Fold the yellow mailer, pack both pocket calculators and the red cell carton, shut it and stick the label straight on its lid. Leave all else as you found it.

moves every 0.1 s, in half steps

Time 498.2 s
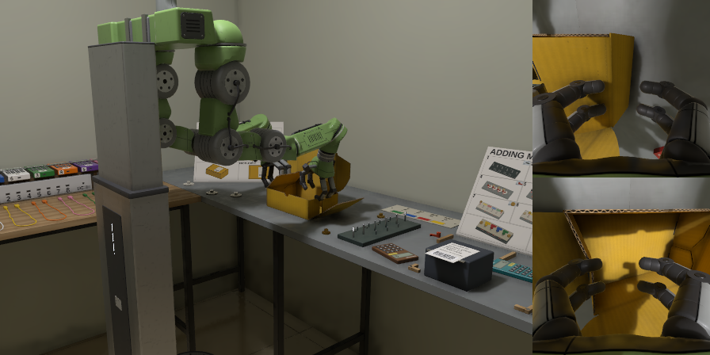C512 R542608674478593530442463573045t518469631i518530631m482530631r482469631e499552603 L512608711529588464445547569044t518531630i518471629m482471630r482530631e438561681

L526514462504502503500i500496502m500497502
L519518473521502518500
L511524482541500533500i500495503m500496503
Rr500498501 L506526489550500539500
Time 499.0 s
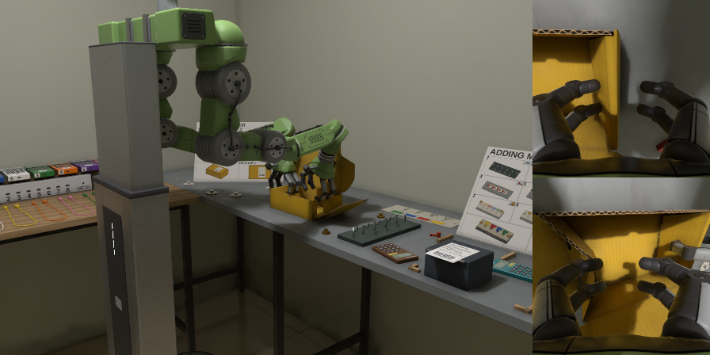C512 R542608673477593530443462573044t518470631i518530631m482530631r482470631e499552603 L516617705500600499438501578049t518531630i518466632m482466632r482530631e447562672

Rr500496501 Li500503500m500503500
Li500503500m500503500
Rt500497501 Li500504500m500504499
L495506503t500499500i500502500m500501500r500497500
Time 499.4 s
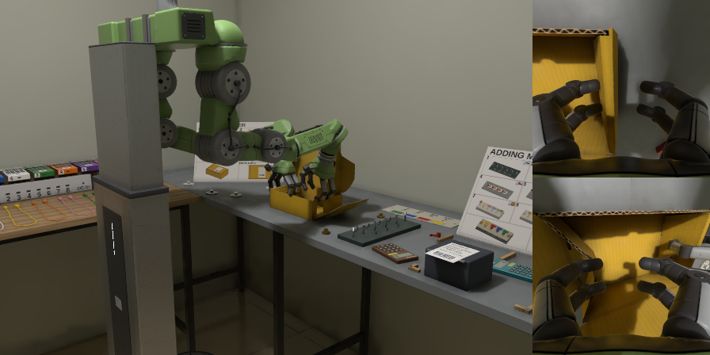C512 R542608673477593530442462572044t518470631i518530631m482530631r482470631e499552603 L516618706500600499438501578048t518531631i518467631m482467632r482530631e447562672

Rr500497500 L493516507t500497500i500501500r500495500
L490526511t500493500r500495500
L490528513r500495500
L490526511t500496500r500495500
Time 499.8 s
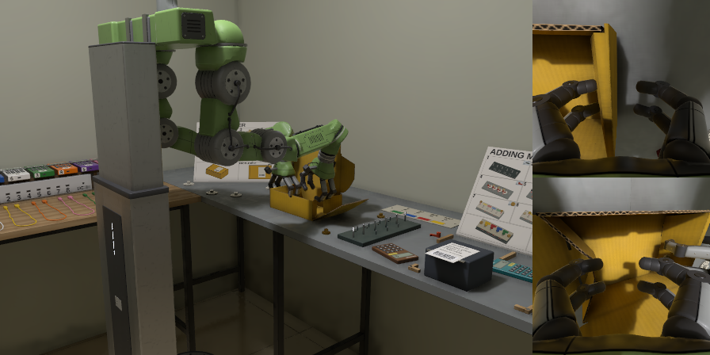C512 R542608673477592530443462572044t518470631i518530631m482530631r482469630e499552603 L516620706501600499438501578047t518526630i518463631m482463632r482526631e446563673

Rr500497501 L489520508t500498500r500495500
Rt501496502 Lr500495500
Lt500499500r500495500
L491506507r500495500
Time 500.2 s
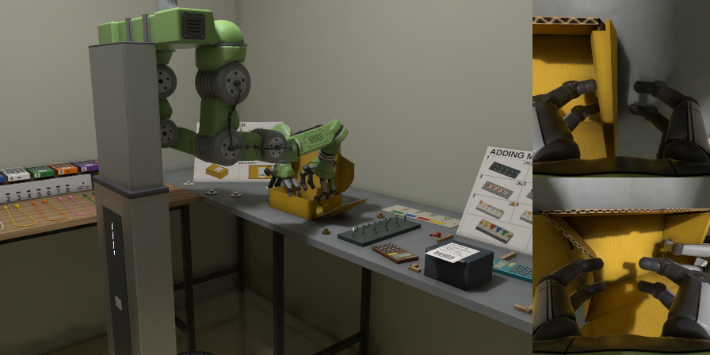C512 R542608673477592530443462572044t519471631i518530631m482530631r482470630e499552603 L516622707501600499438501578044t518523630i518463631m482463632r482520631e446564673

Rt500495502 L491506509r500495500
L489506508t500505500r500495500
Rr500496502 L489504508r500495500
L488504510r500495500
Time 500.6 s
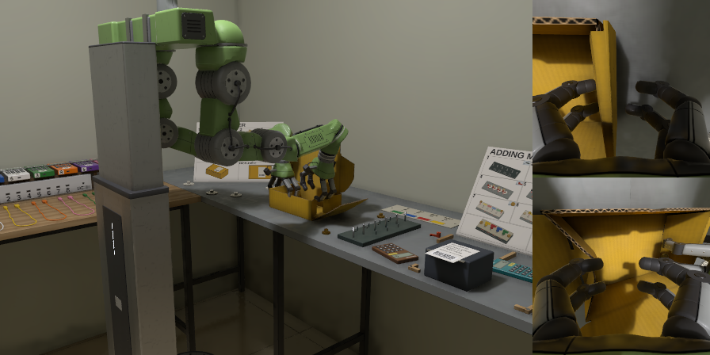C512 R542608673477592530443462572044t519470631i518530631m482530631r482470630e499552603 L515622707501600499438501578049t518526631i518462632m482462632r482513631e446564673

Lr500495500
L490504511r500495500
Rt500495502 Lr500495500
Lt500499500i500509500m500508500r500498499
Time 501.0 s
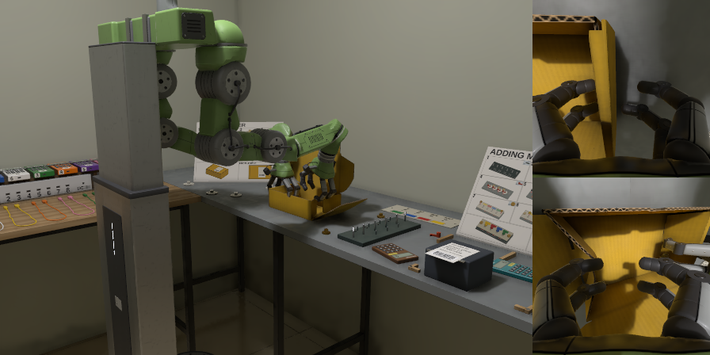C512 R542608673477592530443462572044t519470631i518530631m482530631r482470630e499552603 L515622707501600499438501578050t518527630i518461632m482461632r482507631e446564673

L491506509t500494498i500518496m500518496r500492494
Rt499494502 Lt500487495i500528491m500528491r500484488
Rr500495502 Lt500484492i500534485m500533485r500480483
Lt500490495i500528487m500528487r500481485
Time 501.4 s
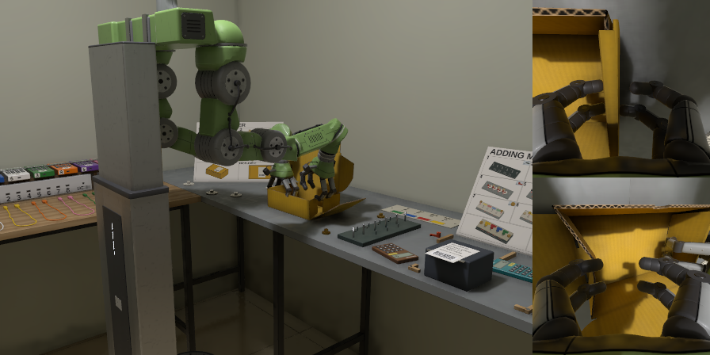C512 R542608673477593530442462572044t518470630i518530631m482530631r482471630e499552603 L514622708501600499438501578031t518518627i518471630m482472631r482504628e446564673

Rt500495502 Lt500496499i500520491m500520491r500483488
Lt500495500i500519490m500518490r500479487
Rr500494503 Lr500479487
L495500503
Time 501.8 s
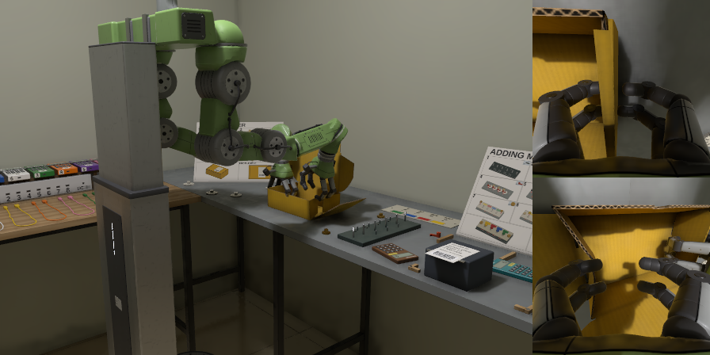C512 R542608673477593530442462573045t518469630i518530631m482530631r482471630e499552603 L514622708500600500437500578011t518507624i518480628m482480628r482502626e446564673

Lm500518489
Rt501496502
Rr500493503
hold
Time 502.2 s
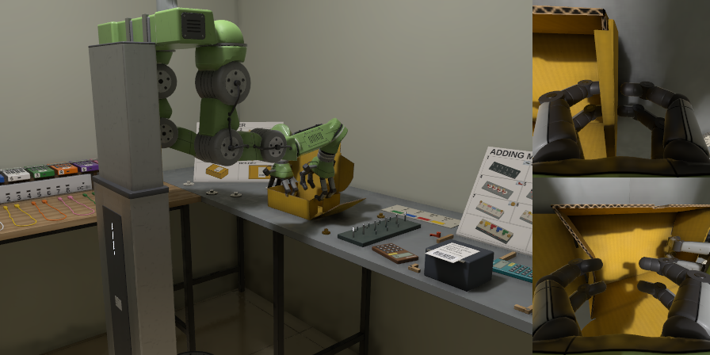C512 R542608674478593530442462573045t518470630i518530631m482530631r482470631e499552603 L514622708500600500437500578010t518506623i518480628m482480628r482501627e445564673

Rr500493502
hold
Rt500496502
hold
hold
hold
hold
Rt500497502
hold
hold
hold
hold
Rt500496502
hold
Rr500493503
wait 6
Rt501495502
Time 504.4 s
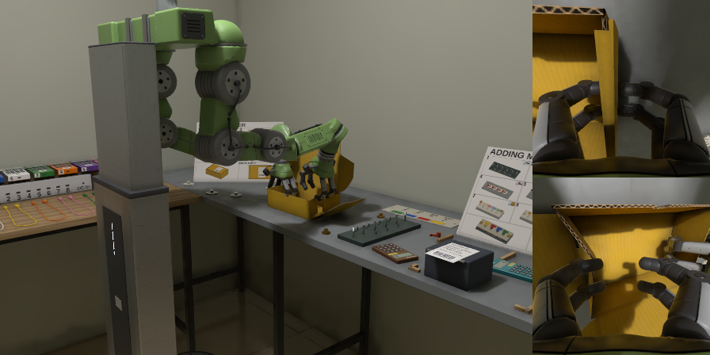C512 R542608673478593530442463573044t518470631i518530631m482530631r482470631e499552603 L514622708500600500437500577010t518506623i518480628m482480628r482501627e446564673

hold
hold
Rt500495502
hold
hold
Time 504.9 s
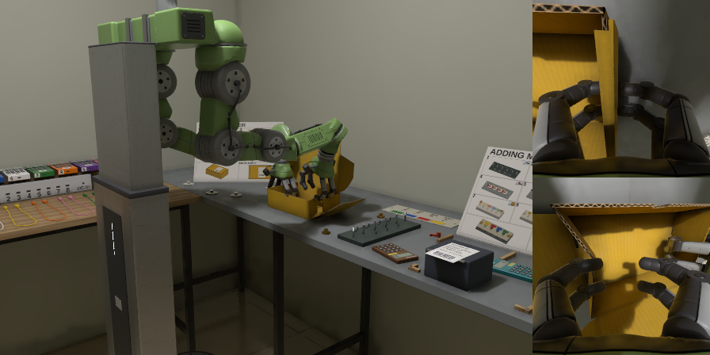C512 R542608674478593530442463573044t519470630i518530631m482530631r482469631e499552603 L514622708500600500437500577010t518506623i518480628m482480628r482501627e446564673

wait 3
Rt499495502
Rr500494502
hold
Rt500496502
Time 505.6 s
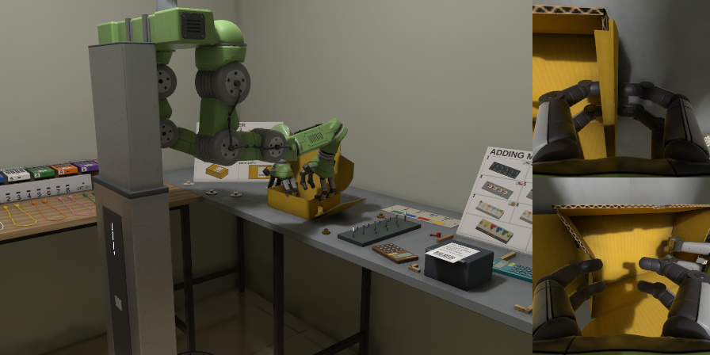C512 R542608673478593530442463573045t518469630i518530631m482530631r482469631e499552603 L514622708500600500437500577010t518506623i518480628m482480628r482502627e446564673

hold
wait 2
Rt501496502r500495502
hold
Rt501497502
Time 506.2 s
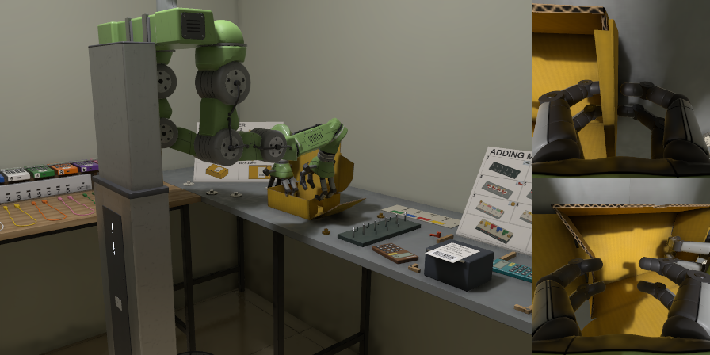C512 R542608673478593530442463573044t519470630i518530631m482530631r482469631e499552603 L514622708500600500437500577010t518506623i518480628m482480628r482501627e446564673

hold
Rt500496502
hold
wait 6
Rt499495502
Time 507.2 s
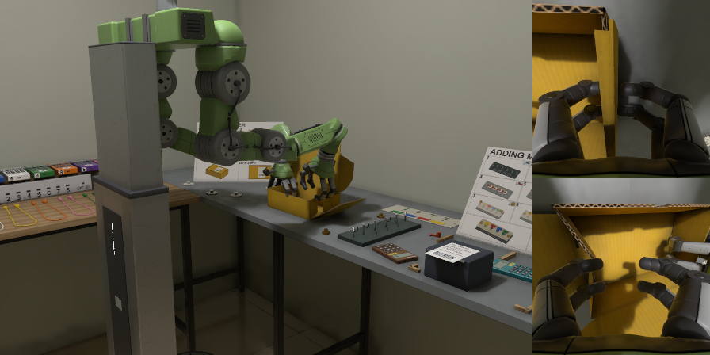C512 R542608673478593530442463573044t519470630i518530631m482530631r482470631e499552603 L514622708500600500437500577010t518506623i518480628m482480628r482501627e446564673

hold
hold
Rt500496502
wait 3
Rt501496502
hold
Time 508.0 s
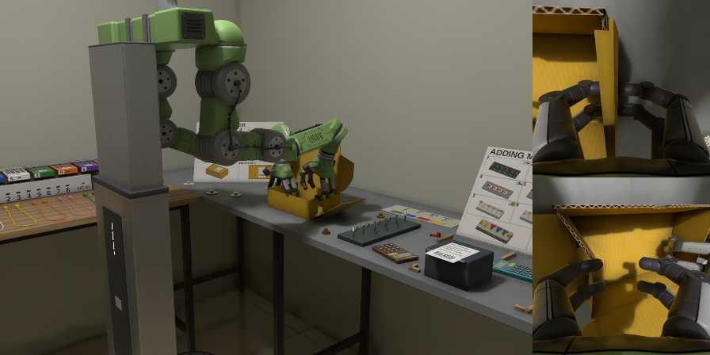C512 R542608673478593530442463573045t518470630i518530631m482530631r482470631e499552603 L514622708500600500437500577010t518506623i518480628m482480628r482502627e446564673

hold
Rt500496502
hold
hold
hold
hold
hold
Rt500497502
hold
hold
hold
Rt500496502
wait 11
Rt500495502
hold
hold
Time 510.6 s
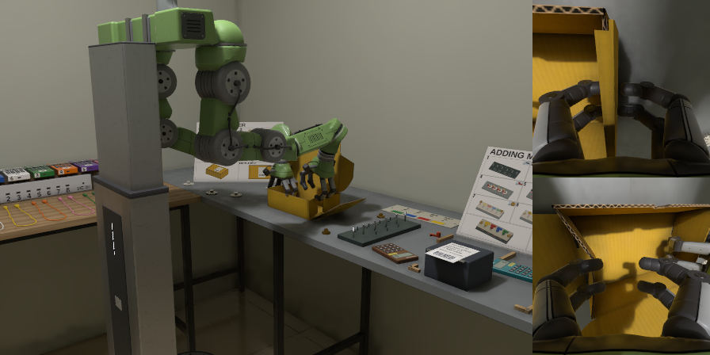C512 R542608673478593530442463573044t518470630i518530631m482530631r482470631e499552603 L514622708500600500437500577010t518506623i518480628m482480628r482501627e446564673

Rr500495503
hold
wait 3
Rt501496502r500494502
hold
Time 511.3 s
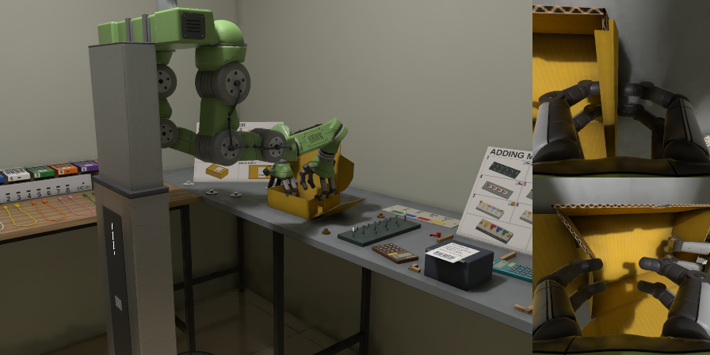C512 R542608673478593530442463573044t518470630i518530631m482530631r482470631e499552603 L514622708500600500437500577010t518506623i518480628m482480628r482502627e446564673

Rr500493502
Rt500496502
hold
hold
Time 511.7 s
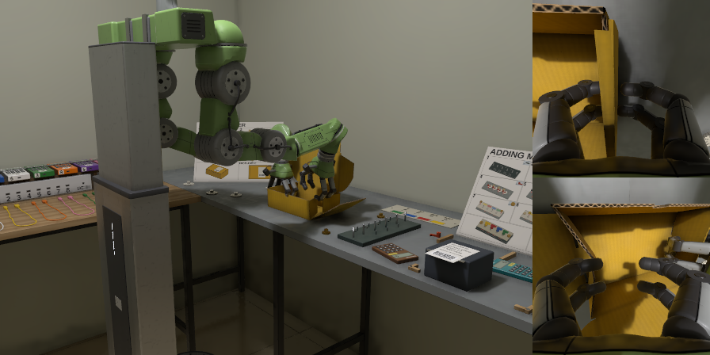C512 R542608673478593530442463573044t519470630i518530631m482530631r482470631e499552603 L514622708500600500437500577010t518506623i518480628m482480628r482501627e446564673

hold
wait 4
Rt499496502
hold
hold
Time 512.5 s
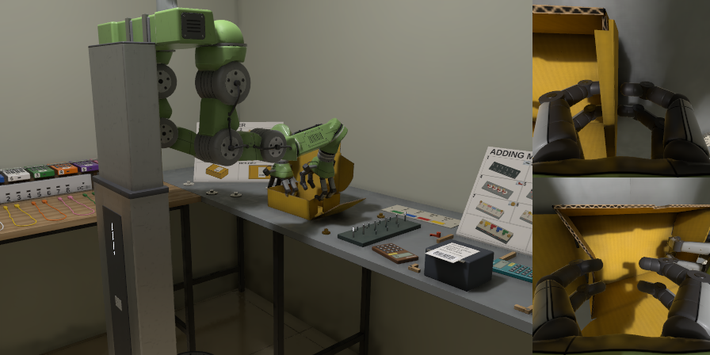C512 R542608673478593530442463573044t518470630i518530631m482530631r482469631e499552603 L514622708500600500437500577010t518506623i518480628m482480628r482502627e446564673

Rt500496502
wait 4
Rt501496502
hold
hold
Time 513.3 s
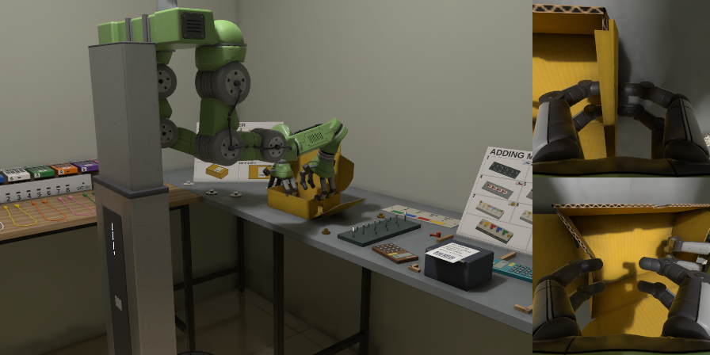C512 R542608673478593530442463573044t519470630i518530631m482530631r482469631e499552603 L514622708500600500437500577010t518506623i518480628m482480628r482502627e446564673

Rr500494502
hold
hold
Rt500496502
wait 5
Rt499496502
hold
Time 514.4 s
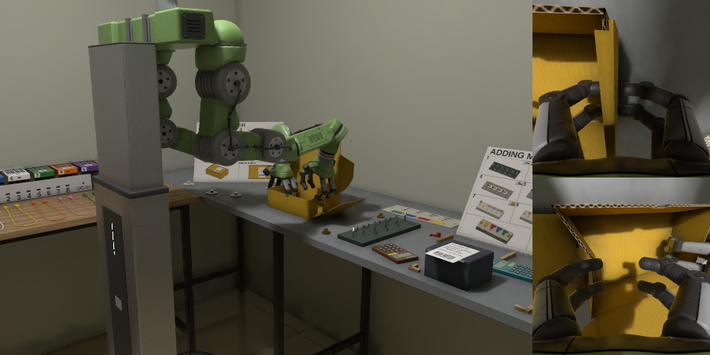C512 R542608673478593530442463573044t518470630i518530631m482530631r482469631e499552603 L514622708500600500437500577010t518506623i518480628m482480628r482502627e446564673

Rr500495502
hold
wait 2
R496510497
R496506499t501496502
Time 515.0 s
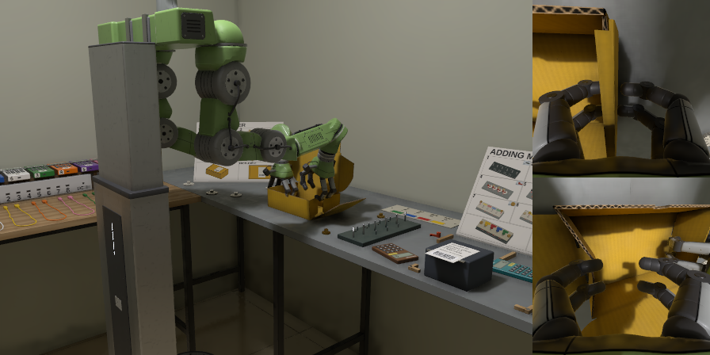C512 R542608673478593530442463573045t518470631i518530631m482530631r482469631e499552603 L514622708500600500437500577010t518506623i518480628m482480628r482502627e446564673

R494504501t501497502 L493502507
R491506507r500496501 L488502512
R486508512502498502500 L481502519
R481508519r500497501 L475502526
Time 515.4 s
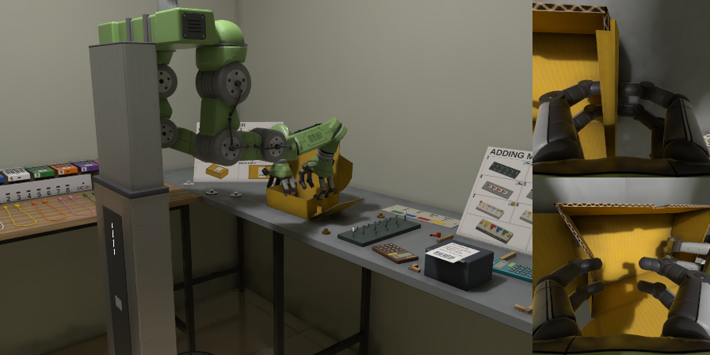C512 R541607675477592530442462572045t519469631i518530631m482530631r482468631e499552603 L513622710500600500437500578010t518506623i518481628m482480628r482502627e445564673

R480508523r500497501 L470502534
R480508525 L470502536
R480508525502498502500r500497501 L470502534500502502500
R480510523 L473502532
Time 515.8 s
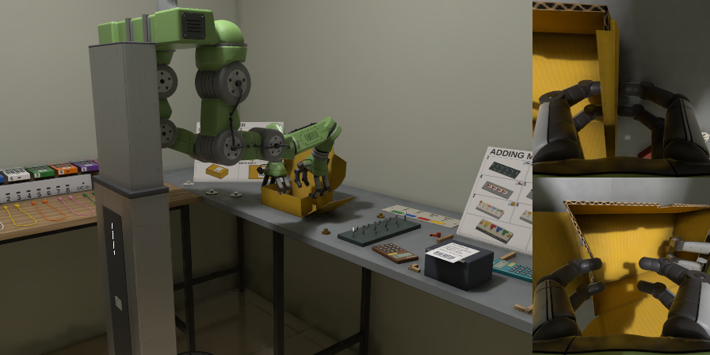C512 R537607680477592530442462572046t519469632i518530631m482530631r482469630e498551605 L508622716500600500437500577010t518506623i518481628m482480628r482502627e442565675

R485512516 L478502523
R491514509t500498501 L483502516
R493518503t500498501
R496520501 L493502505
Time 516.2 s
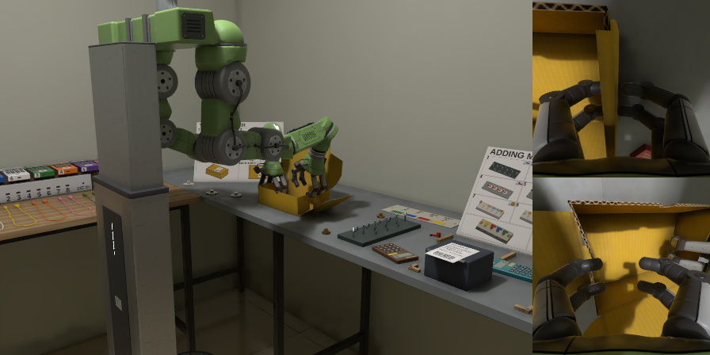C512 R535607683477592530442462572045t519470631i518530631m482530631r482470629e498552606 L505622719500600500437500577010t518506623i518481628m482480628r482501627e441565676

hold
Rr500495504
Rr500494504
hold
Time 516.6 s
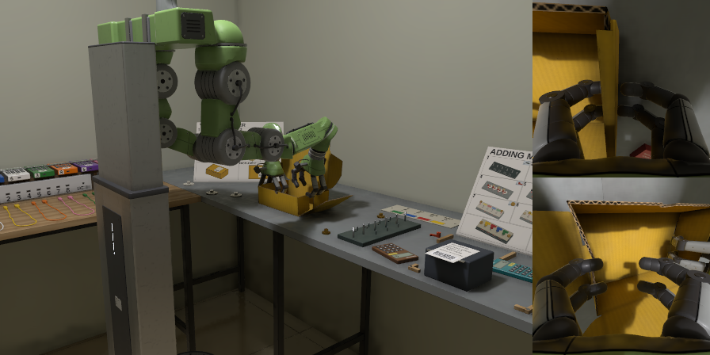C512 R535607683478593530442462572044t519470631i518530631m482530631r482472629e498552607 L505622719500600500437500577010t518506623i518481628m482480628r482501627e442565676

Rr500492504
hold
Rr500491504
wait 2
Rr500490505
hold
Rr500489505
Rt499497502
Rr500489504
hold
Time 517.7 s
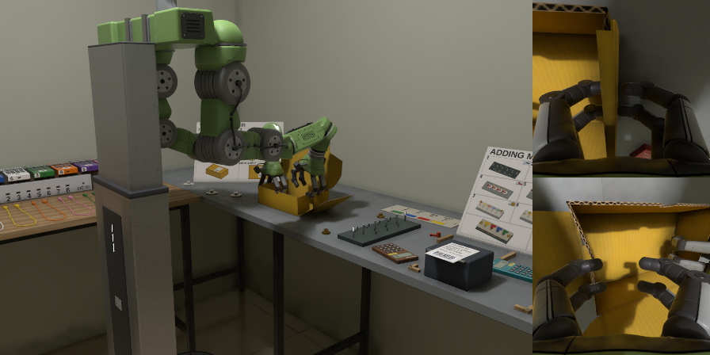C512 R535607683478593530442463572045t518469631i518530631m482530631r482471631e498552607 L505622719500600500437500577010t518506623i518481628m482480628r482501627e442565676

Rt500497501r500489504
Rr500488504
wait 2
Rt501498501
hold
